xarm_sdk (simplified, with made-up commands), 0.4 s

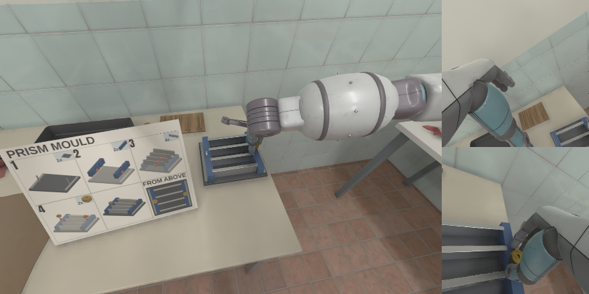R 620 -231 75, 0 0 -100, 84 -55 0, 35, tips 21 30 153, 29 86 155, 6 86 154. L 664 -72 588, 0 0 -100, -100 0 0, 119, tips 22 14 152, 30 -130 154, 6 -130 154. Base. Head -11 49. Camera 204 -15 574, 65 -13 -75, -20 -98 0
right.set_servo_cartesian([620.5, -230.9, 74.6, -179.9, 0.4, 56.7])
right.set_gripper_position(248)
right.move_thumb(21.1, 30.4, 153.2)
right.move_index(29.4, 85.5, 154.6)
right.move_middle(5.7, 85.5, 154.4)
left.set_servo_cartesian([664.4, -71.8, 587.9, -179.9, 0.0, -90.1])
left.set_gripper_position(850)
left.move_thumb(21.5, 13.6, 151.9)
left.move_index(29.9, -129.6, 153.6)
left.move_middle(5.8, -130.1, 154.5)
base.move(0.0, 0.0, 0.0)
head.move(-11.4, 48.8)

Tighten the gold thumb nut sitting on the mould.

right.set_servo_cartesian([618.0, -229.7, 74.7, -179.4, -0.5, 94.1])
right.move_thumb(20.9, 30.6, 153.2)
right.move_index(29.4, 86.2, 154.7)
right.move_middle(5.7, 85.6, 154.5)
left.set_servo_cartesian([664.3, -72.0, 588.4, -179.9, 0.0, -90.0])
base.move(-0.2, 0.1, 0.0)
head.move(-11.4, 48.9)
